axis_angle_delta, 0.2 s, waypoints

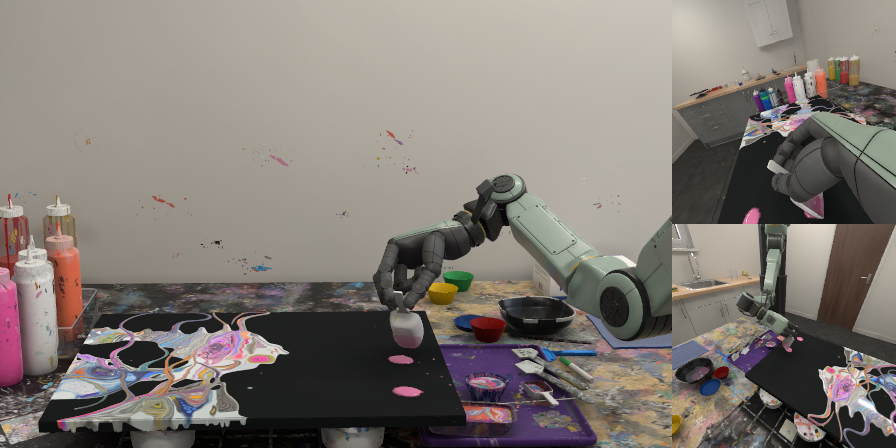R 670 3 190, -27 72 -64, 94 34 -1, 10, tips 19 40 149, 31 70 150, 8 70 150, -14 51 67. Camera -254 1140 672, 66 -71 -24, -73 -68 0

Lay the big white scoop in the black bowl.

position: -0.3 -1.0 -0.5; rotation: -0.92 -0.38 -0.11 9.4; gripper: 0.0; thumb: 0.0 0.8 -0.2; index: -0.1 -0.4 -0.1; middle: 0.0 -0.4 -0.1; ring: 0.0 -0.1 0.1
